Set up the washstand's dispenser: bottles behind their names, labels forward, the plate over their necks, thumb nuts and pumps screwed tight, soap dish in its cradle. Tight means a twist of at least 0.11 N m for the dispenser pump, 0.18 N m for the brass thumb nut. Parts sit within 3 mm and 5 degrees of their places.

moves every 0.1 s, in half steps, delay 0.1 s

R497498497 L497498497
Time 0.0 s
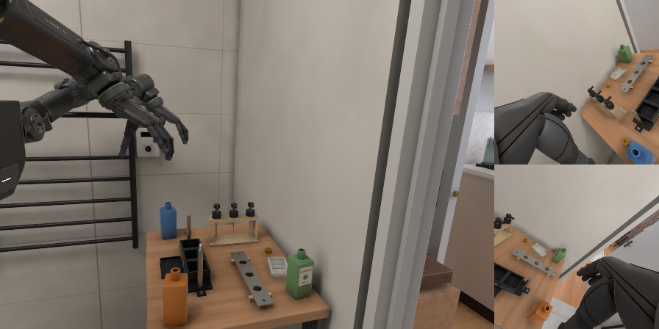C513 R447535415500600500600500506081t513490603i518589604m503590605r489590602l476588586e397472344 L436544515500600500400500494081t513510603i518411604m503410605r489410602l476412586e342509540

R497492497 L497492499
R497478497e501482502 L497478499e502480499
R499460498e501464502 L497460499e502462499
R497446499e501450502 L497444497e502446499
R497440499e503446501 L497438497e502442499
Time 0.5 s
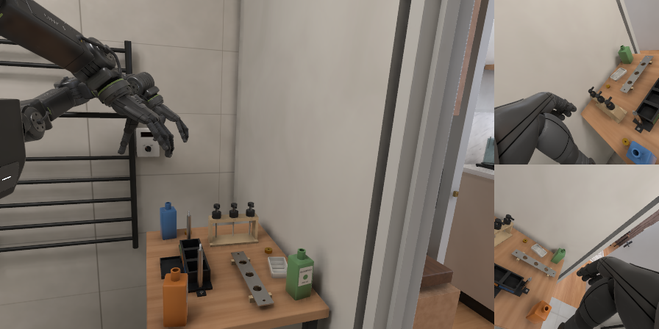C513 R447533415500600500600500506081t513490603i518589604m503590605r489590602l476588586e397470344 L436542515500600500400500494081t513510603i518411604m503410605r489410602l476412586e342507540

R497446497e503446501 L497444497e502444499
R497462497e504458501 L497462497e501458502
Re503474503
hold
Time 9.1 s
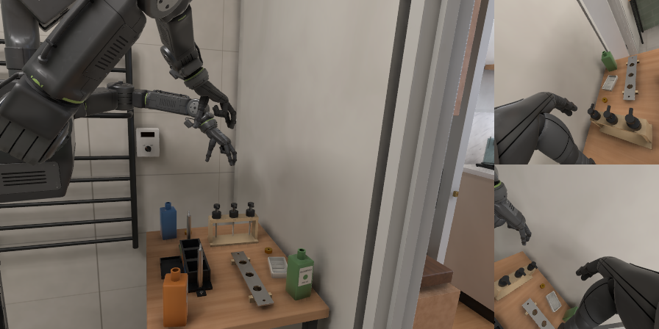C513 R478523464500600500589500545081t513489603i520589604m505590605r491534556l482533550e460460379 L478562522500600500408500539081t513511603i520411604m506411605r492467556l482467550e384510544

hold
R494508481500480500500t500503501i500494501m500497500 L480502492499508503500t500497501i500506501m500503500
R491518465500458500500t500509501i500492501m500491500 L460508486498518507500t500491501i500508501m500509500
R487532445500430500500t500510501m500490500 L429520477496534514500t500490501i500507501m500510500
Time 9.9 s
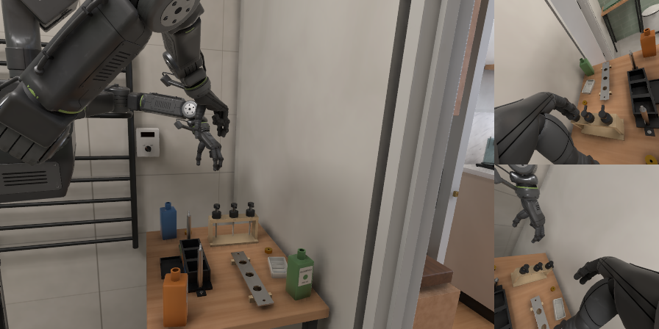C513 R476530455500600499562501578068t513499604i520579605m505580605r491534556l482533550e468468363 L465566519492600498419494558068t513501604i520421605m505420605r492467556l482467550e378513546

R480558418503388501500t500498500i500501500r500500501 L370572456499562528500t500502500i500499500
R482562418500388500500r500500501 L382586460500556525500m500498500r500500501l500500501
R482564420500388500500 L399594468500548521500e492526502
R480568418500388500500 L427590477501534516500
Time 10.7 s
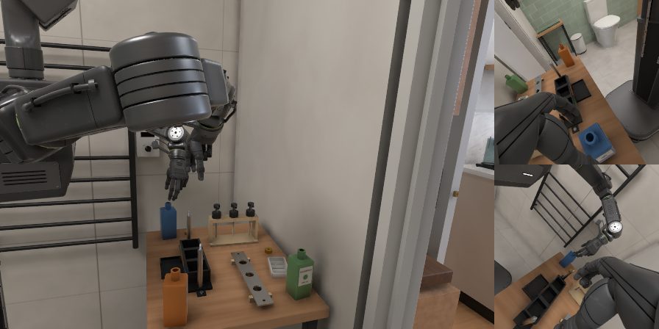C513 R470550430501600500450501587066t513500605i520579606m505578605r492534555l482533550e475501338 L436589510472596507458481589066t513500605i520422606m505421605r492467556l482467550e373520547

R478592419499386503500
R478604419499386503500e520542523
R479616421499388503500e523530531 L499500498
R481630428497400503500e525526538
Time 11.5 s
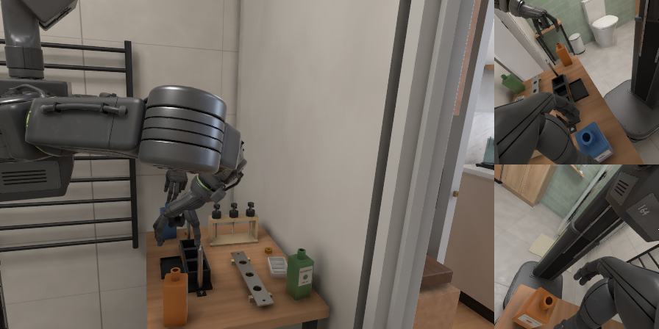C513 R465584408500600500400500497066t513500605i520579606m505578605r492534555l482533550e481514343 L435590509472596507458481589066t513500605i520422606m505421605r492467556l482467550e373521547

hold
hold
hold
R499500498
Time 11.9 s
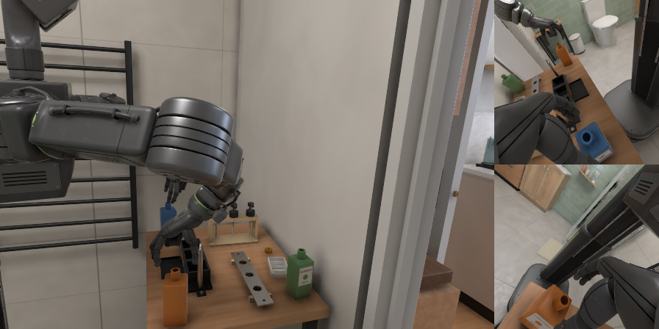C513 R464592406500600500401500488066t513500605i520579606m505578605r492534555l482533550e482517346 L435590509472596507458481589066t513500605i520422606m505421605r492467556l482467550e373521547

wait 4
R497498499 L498500501
hold
hold
hold
R496514495 L497518499
R496530493t500501500i500499500m500497500 L497538497t500499500i500502500m500503500
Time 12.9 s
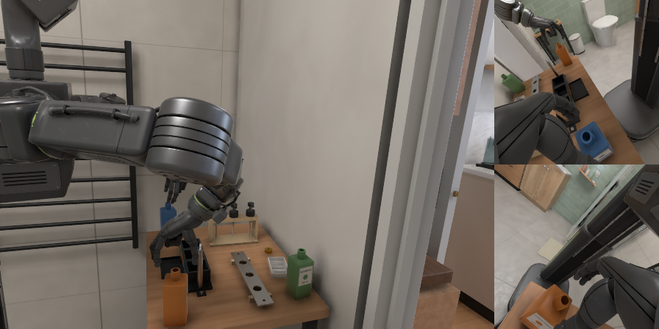C513 R465592406500600500401500488066t513500605i520579606m505578605r492534555l482533550e482517346 L435590510472596507458481589066t513500605i520422606m505421605r492467556l482467550e373521547

R495548491t500503500i500497500m500495500 L497562497t500497500i500504500m500505500
R496558493i500497500m500495500 L499574498m500505500
R496558495t500503500i500496500m500495500 L499574498t500497500i500504500m500505500
R497552497t500503500i500497500m500495500 L499566498t500497500i500504500m500505500
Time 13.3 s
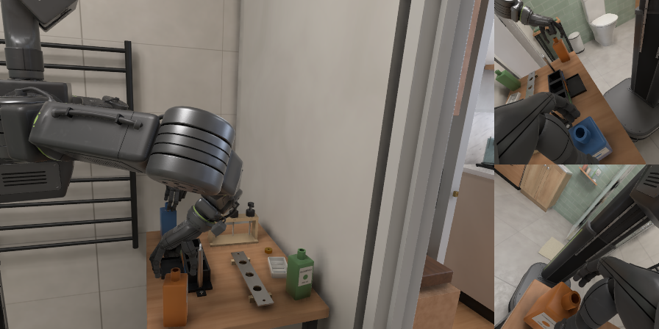C513 R464599405500600500401500488059t513502605i520576606m505573605r492534555l482533550e482520346 L435600509472596507458481589059t513498605i520425606m505426605r492467556l482467550e375524546

R497536499i500497500m500495500 L497546497i500504500m500505500
Rt500503500i500496500m500495500 Lt500497500i500504500m499500500
Rm500499500 L497510499502500499500i500504500m500499500
Rt500503500i500496500 Lt500497500i500504500
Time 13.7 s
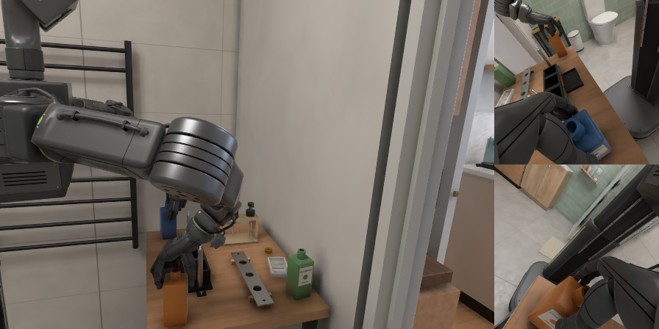C513 R464605405500600500401500488051t513506605i520571606m505568605r492534555l482533550e483523348 L435607509472596507458481589052t513494605i520430606m505429605r492467556l482467550e377528546

Rt500503500i500496500m500501500 Lt500497500i500499500
Ri500496500 Lt500501500i500499500
Rt500498500i500495500 Lt500494500i500504500m500504500r500499499l500500499
Rt500504500i500498500m500497500 L497498499t501485499i500509499m500508499r500500498l501500498
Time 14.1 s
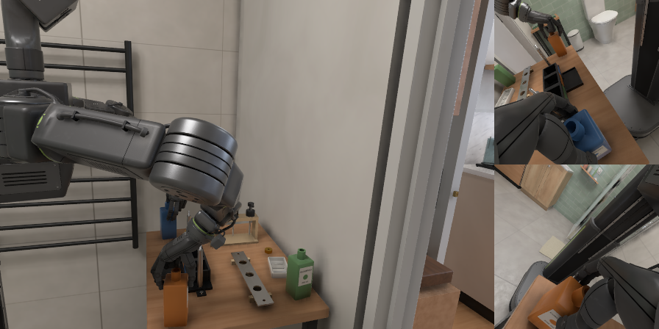C513 R464605405500600500401500488048t513507605i520568606m505569605r492534555l482533550e483523348 L435607509472596507458481589051t513494605i520431606m505429605r492467556l482467550e377528546

Rt501513499i500495499m500493499r500500498l500500498 Lt501479497i499511498m500510498r500500497
Rt501522497i499492499m500490498 Ll501500498
Rt501521497i499491499r500500497l500500498 Lt501479496i499513498m499511497r500500498l501500498
R497498499t501522496i499488498m499489497l501500498 Lr500500498
R497496499t501522496i499487498m499488497r500500498 Lm500511498r500500498l500500498
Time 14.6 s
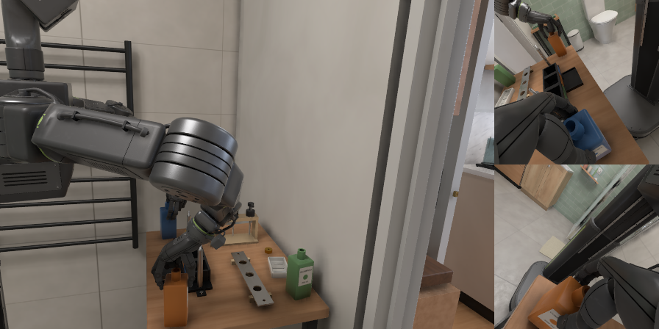C513 R464605405500600500401500488044t513510605i520567606m506567605r492534553l482533548e483523348 L435607509472596507458481589045t513490605i520433605m505432605r492467552l483467547e377528546

R497490499r500500498l500500498e501492504 Lt502479497r500500498l500500498
R497470499499502498500r500500498l500500498e499482498
R497446503499508498500e496472489 Lr500500498l500499498
R499412515500526500500r500500498l500500498e489462474 Le502504499
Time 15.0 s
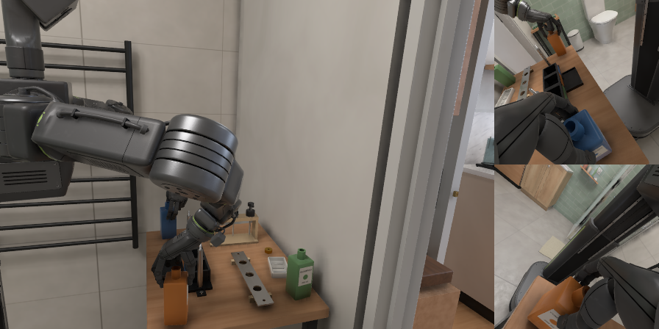C513 R464603405500600500401500489044t513510605i520566605m505566605r492534551l482533546e483522348 L435607509472596507458481589045t512491604i520434605m506433605r492467550l482467545e377528546

R497386530500546500500e484454463 Le506496500
R498380547500570500500e480454458 Lr500499499l500499499
R498388558500588500500r500501499l500501499e478458459
R499406563501598502500e479468467
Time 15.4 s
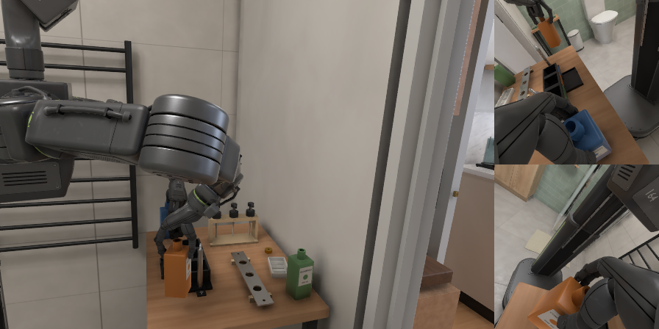C513 R464587410501600500401501514044t513509605i520566605m505566605r492534549l482533544e480516343 L435607509472596507458481589045t513491605i520434605m506433605r492466548l482466543e377527546

R499422568503604501500e481472473
R499436570503606501500e484476476 Lr500499499
R500446571503608501500m500489497r500501499l500501499e489470491
R500456571503608501500e494462502
